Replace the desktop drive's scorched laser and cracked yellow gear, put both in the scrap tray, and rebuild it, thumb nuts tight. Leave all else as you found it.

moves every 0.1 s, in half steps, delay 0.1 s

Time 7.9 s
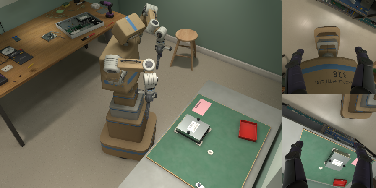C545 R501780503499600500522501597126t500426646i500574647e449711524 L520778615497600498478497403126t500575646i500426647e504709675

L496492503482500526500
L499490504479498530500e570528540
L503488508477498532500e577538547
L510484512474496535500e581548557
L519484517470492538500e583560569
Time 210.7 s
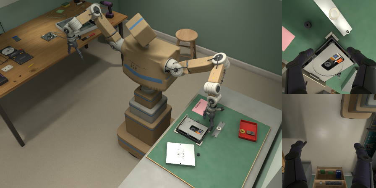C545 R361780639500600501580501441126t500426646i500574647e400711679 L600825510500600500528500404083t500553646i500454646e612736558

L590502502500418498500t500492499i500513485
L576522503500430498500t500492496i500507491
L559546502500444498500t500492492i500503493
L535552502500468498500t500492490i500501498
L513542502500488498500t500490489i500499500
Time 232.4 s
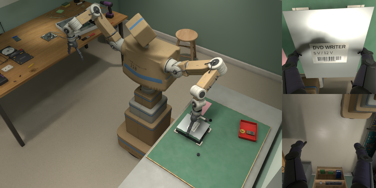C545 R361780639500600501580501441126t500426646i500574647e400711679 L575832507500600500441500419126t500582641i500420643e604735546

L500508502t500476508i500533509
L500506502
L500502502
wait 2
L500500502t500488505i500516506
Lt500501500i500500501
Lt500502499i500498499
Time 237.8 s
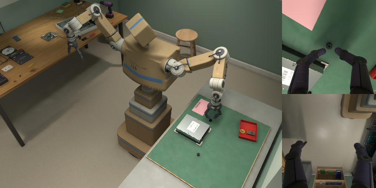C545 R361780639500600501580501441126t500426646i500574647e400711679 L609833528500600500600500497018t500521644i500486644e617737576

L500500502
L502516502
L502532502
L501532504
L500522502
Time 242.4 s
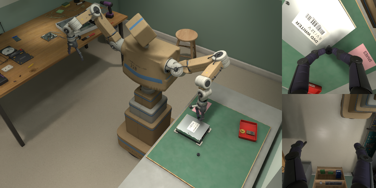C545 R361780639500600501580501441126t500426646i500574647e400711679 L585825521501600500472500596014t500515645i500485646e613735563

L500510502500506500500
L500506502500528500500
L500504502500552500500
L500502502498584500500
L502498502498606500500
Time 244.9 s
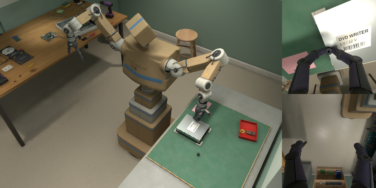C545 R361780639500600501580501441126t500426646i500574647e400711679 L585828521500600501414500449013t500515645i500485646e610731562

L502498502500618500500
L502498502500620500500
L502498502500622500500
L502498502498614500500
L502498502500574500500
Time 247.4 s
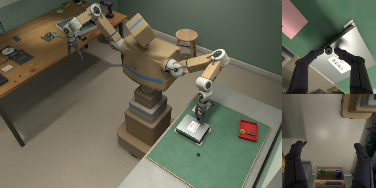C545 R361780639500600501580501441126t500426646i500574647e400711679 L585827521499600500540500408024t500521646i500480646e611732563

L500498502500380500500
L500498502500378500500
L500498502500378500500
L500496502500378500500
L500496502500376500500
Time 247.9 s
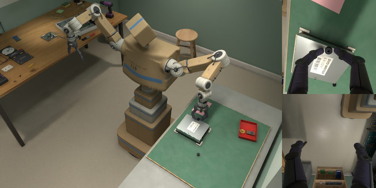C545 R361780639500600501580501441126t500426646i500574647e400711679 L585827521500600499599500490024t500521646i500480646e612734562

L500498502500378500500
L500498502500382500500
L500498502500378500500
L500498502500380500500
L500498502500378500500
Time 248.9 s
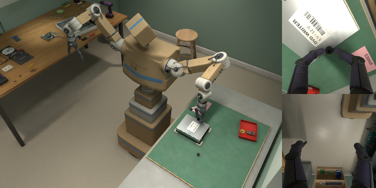C545 R361780639500600501580501441126t500426646i500574647e400711679 L585827521501600501464500593024t500521646i500480646e613737561

hold
hold
L500496502498504500500t500495500i500504500
L500496502498506500500
L500498502500506500500
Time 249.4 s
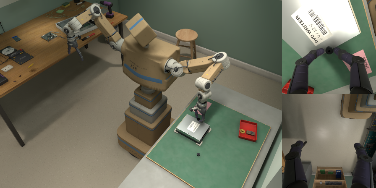C545 R361780639500600501581501441126t500426646i500574647e400711679 L585827521500600500461500592021t500518646i500481646e613737561

L500498502500512500500t500501500i500504501
L500498502500544500500
L500498502500580500500t500496499i500503499
L500498502500606500500t500491497i500508496
L500498502500616500500t500488496i500514494
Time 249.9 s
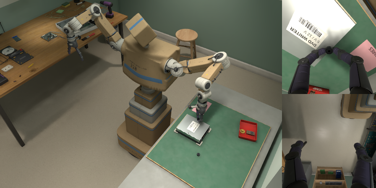C545 R361780639500600501580501441126t500426646i500574647e400711679 L585827521501600500499500600016t500517646i500484647e613736561

L500498502500618500500i500514494
L500496502500622500500t500489496i500515494
L500496502500620500500
L500496502500622500500
L500496502500620500500
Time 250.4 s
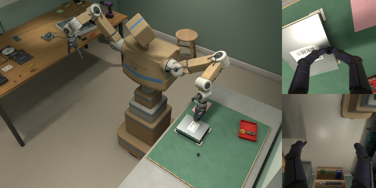C545 R361780639500600501580501441126t500426646i500574647e400711679 L585827521501600500586500551013t500515646i500485646e613735562

L500496502500622500500
L500498502500620500500
L500498502500622500500
L500496502500624500500
L500496502500622500500
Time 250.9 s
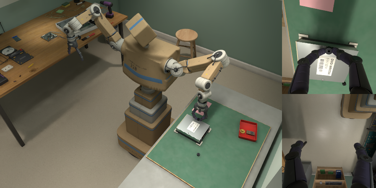C545 R361780639500600501580501441126t500426646i500574647e400711679 L585828521500600500586500448013t500515646i500485646e612734562

L500496502500620500500
L500496502500622502500
L500496502500622502500
L500498502498620500500
L500498502498620500500
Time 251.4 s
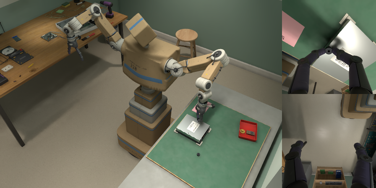C545 R361780639500600501580501441126t500426646i500574647e400711679 L585827521499600501496501400013t500515646i500485646e611732562

L500496502500620500500
L502496502500622500500
L502498502500620500500
L500496502498622500500
L500496502498620500500
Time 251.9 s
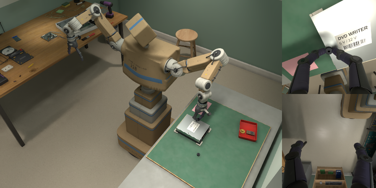C545 R361780639500600501580501441126t500426646i500574647e400711679 L585828521500600501411500455013t500515646i500485646e609730561

L502498502500620500500
L502498502500620500500
L500496502500614500500
L500496502500600500500
L502498502500564500500
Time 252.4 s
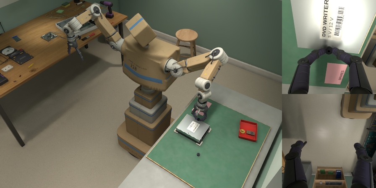C545 R361780639500600501580501441126t500426646i500574647e400711679 L585827521501600501416500554013t500515646i500485646e608729561

hold
hold
hold
L500496502500498500500t500492497i500511496
L500496502500490500500t500497499i500504499
L500496502500456500500t500501500i500499500
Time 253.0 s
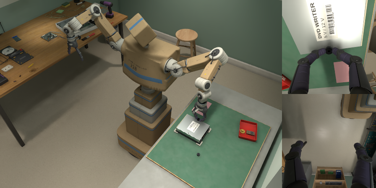C545 R361780639500600501580501441126t500426646i500574647e400711679 L585828521501600501427500568013t500515646i500485646e608728561

L500498502500420500500t500503500i500497500
L500498502500394500500t500504500i500496500
L500498502500384500500
L500498500498382500500i500499500
L500498502500378500500t500501500i500499500
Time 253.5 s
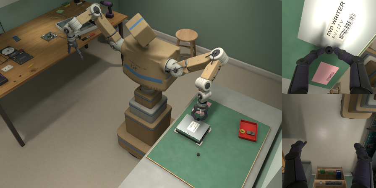C545 R361780639500600501581501441126t500426646i500574647e400711679 L585827521500600501400500506022t500519646i500481647e609729561

L500498502500380500500
L500496502500378500500t500501500i500499500
L500496502500380500500
L501498504500380500500
L500498502500380500500
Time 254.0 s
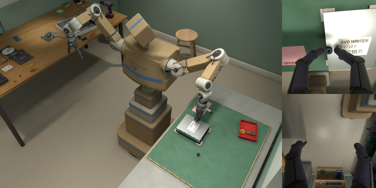C545 R361780639500600501580501441126t500426646i500574647e400711679 L585827521499600500439500421024t500521646i500480647e610731562

L500498502500378500500
L500498502500378500500
L500498502500378500500
L500498502500378500500
L500496502500378500500
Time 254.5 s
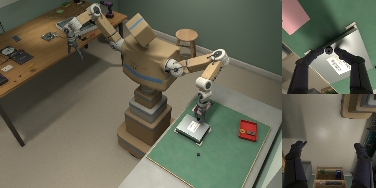C545 R361780639500600501580501441126t500426646i500574647e400711679 L585828521499600499549500413025t500521646i500480647e611733563

L500496502500380500500
L500498502500378500500
L500498502500376500500
L500498502500378500500
L500498502500380500500
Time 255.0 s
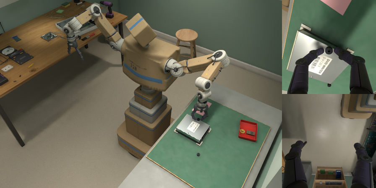C545 R361780639500600501581501441126t500426646i500574647e400711679 L585827521500600499600500502025t500521646i500480647e612734562

L500498502500378502500
L500496502500380502500
L502496502500380500500
L500498502500380500500
L500498502500380500500
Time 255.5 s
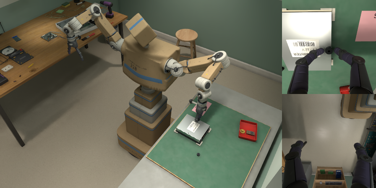C545 R361780639500600501580501441126t500426646i500574647e400711679 L585827521500600500548500588025t500521646i500480647e613735562

L500498502500386500500
L500498502500400500500
L500498502500438500500
L500498502500476500500
hold
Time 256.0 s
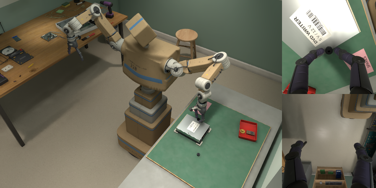C545 R361780639500600501580501441126t500426646i500574647e400711679 L585828521500600501461500592025t500521646i500480647e613737561

hold
L500496502500504500500t500495500i500505500
L500496502500506500500
L500498502500506500500t500495500i500505500
L500498502500512500500t500499500i500505500
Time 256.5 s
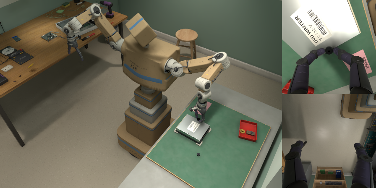C545 R361780639500600501580501441126t500426646i500574647e400711679 L585827521501600501461500592018t500518646i500483647e613737561

L500498502500544500500t500497499i500504499
L502498502500580500500t500493497i500510496
L500498502500606500500t500489495i500515493
L500498502498614500500i500515493
L500496502498620500500t500489496i500515494
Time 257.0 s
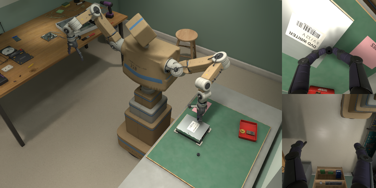C545 R361780639500600501580501441126t500426646i500574647e400711679 L585828521501600500509499600014t500516646i500485646e613736561

L500496502500620500500
L500496502500622500500
L500496502500622500500
L500496502500620500500
L500498502500620500500
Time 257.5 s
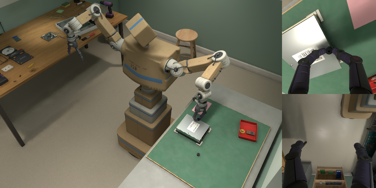C545 R361780639500600501581501441126t500426646i500574647e400711679 L585828521500600499592500540013t500515646i500485646e612735562

L500498502500620500500
L500496502500622500500
L500496502500620500500
L500496502500622500500
L500496502498622500500
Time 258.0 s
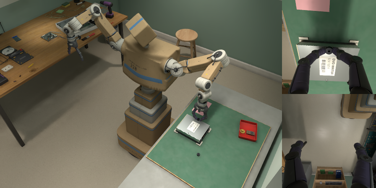C545 R361780639500600501580501441126t500426646i500574647e400711679 L585828521500600500580500440013t500515646i500485646e612733562

L500496502498622500500
L500498502500622500500
L500498502500622500500
L500496502500620500500
L500496502500622500500
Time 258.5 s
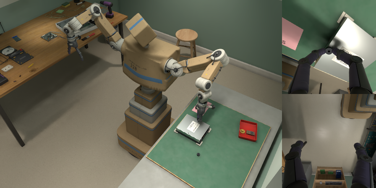C545 R361780639500600501580501441126t500426646i500574647e400711679 L585828521499600500486500401013t500515646i500485646e610732562

L500498502500622500500
L500498502498622500500
L500496502498620500500
L500496502500620500500
L500496502500622500500
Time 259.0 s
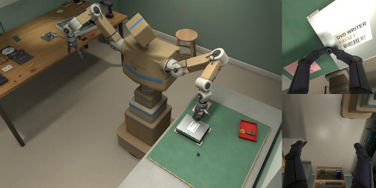C545 R361780639500600501581501441126t500426646i500574647e400711679 L585828521500600500411500454013t500515646i500485646e609730562

L502498502500620500500
L500498502500616500500
L500496502500602500500
L500496502500562502500
L502498502500526502500
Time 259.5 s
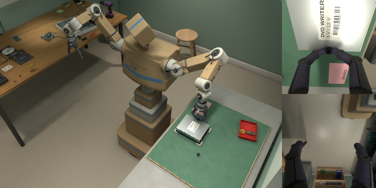C545 R361780639500600501580501441126t500426646i500574647e400711679 L585828521501600500420500559013t500515646i500485646e608728561

hold
L500496502
Lt500492497i500512495
L500496502500498500500t500497499i500504499
L500498502500490500500t500501500i500499500
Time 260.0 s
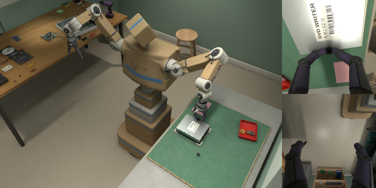C545 R361780639500600501580501441126t500426646i500574647e400711679 L585828521500600501427500568014t500515646i500485646e608728561

L500498502500456500500t500503500i500497500
L500498502500420500500t500504500i500496500
L500498502500394500500
L500498502500384500500
L500496502500378498500
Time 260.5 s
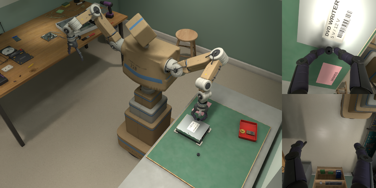C545 R361780639500600501581501441126t500426646i500574647e400711679 L585828521500600501401500517022t500520646i500481647e608729561

L500496502500378498500t500501500i500499500
L500498502500380500500
L500498502500378500500
L500498502500380500500
L500498502500378500500
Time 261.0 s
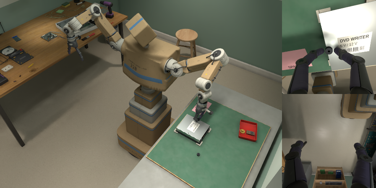C545 R361780639500600501580501441126t500426646i500574647e400711679 L585828521500600500438500421024t500521646i500480647e610731562

L501498504500378500500
L500496502500376500500
L500496502500378500500
L500498502500380500500
L500498502500380500500
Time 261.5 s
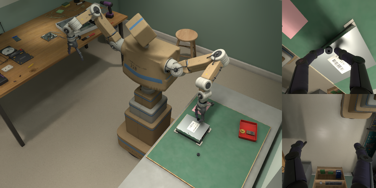C545 R361780639500600501580501441126t500426646i500574647e400711679 L585828521499600500539500408024t500521646i500480647e611732562

L502498502500378500500
L500498502500380500500
L500498502500378500500
L500498502500380500500
L500498502500380500500
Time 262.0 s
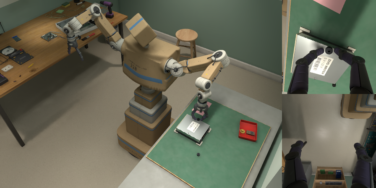C545 R361780639500600501581501441126t500426646i500574647e400711679 L585828521500600499600500491024t500521646i500480647e612734562

L500496502500380500500
L500496502500378500500
L500498502500378500500
L500498502500376500500
L500498502500380500500
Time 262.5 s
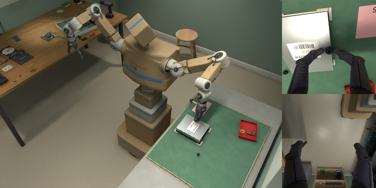C545 R361780639500600501580501441126t500426646i500574647e400711679 L585828521501600500565500576024t500521646i500480647e613735562

L500498502500380500500
L500498502500386500500
L500496502500398500500
L500496502498436500500
L500498502498474500500
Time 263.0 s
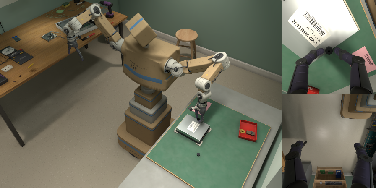C545 R361780639500600501581501441126t500426646i500574647e400711679 L585828521501600501464500593024t500521646i500480647e613737561

hold
hold
L500496502500504500500t500495500i500505500
hold
L500498502500506500500t500495500i500505500
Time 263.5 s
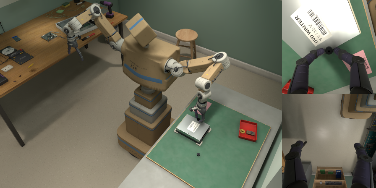C545 R361780639500600501580501441126t500426646i500574647e400711679 L585828521500600500461500592020t500519646i500482647e613737561

L500498502500512500500t500499500
L500498502500544500500t500496498i500507497
L502498502500580500500t500492497i500513495
L502498502500606500500t500489496i500517493
L500498502500616500500t500490496i500515494
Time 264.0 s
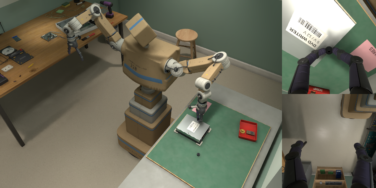C545 R361780639500600501581501441126t500426646i500574647e400711679 L585828521501600500499500600014t500516646i500485646e613736561

L500498502500622500500t500489496i500515494
L500498502500620500500
L500496502500620500500
L500496502500620500500
L500498502500620500500
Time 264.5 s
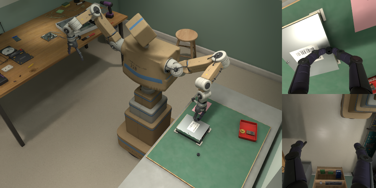C545 R361780639500600501581501441126t500426646i500574647e400711679 L585828521500600500586500551013t500515646i500485646e612735562

L500498502500622500500
L500498502500622500500
L500498502500622500500
L500496502500622500500
L500496502500620500500
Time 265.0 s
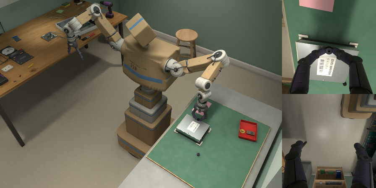C545 R361780639500600501580501441126t500426646i500574647e400711679 L585828521500600500586500448013t500515646i500485646e612733562

L500498502498620500500
L502498502498620502500
L502496502500620500500
L500498502500620500500
L500498502500622500500
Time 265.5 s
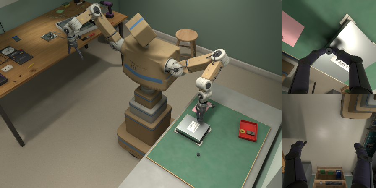C545 R361780639500600501580501441126t500426646i500574647e400711679 L585828521499600500508500400013t500515646i500485646e611732562

L500498502500622500500
L500498502500620500500
L500498502500620500500
L500496502498620500500
L500496502498620500500
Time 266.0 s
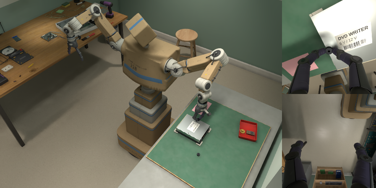C545 R361780639500600501581501441126t500426646i500574647e400711679 L585828521500600501411500455013t500515646i500485646e609730561

L502498502500620500500
L500498502500622500500
L500498502500614500500
L500498502500600502500
L500496502500564502500
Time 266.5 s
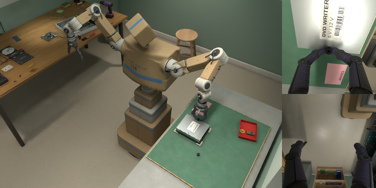C545 R361780639500600501580501441126t500426646i500574647e400711679 L585828521501600500415500553013t500515646i500485646e608729561

L500496502500526500500
hold
L500498502
Lt500492497i500512496
L500496502500498500500t500497499i500504499
L500496502500488500500t500501500i500499500
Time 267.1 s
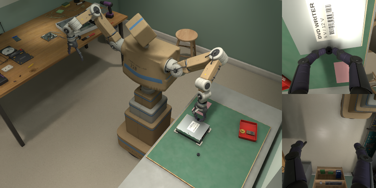C545 R361780639500600501580501441126t500426646i500574647e400711679 L585828521501600501427500569013t500515646i500485646e608728561

L502496502500456500500t500503500i500497500
L502496502500420500500t500504500i500496500
L500498502500394500500
L500498502500384500500
L500498502500382500500
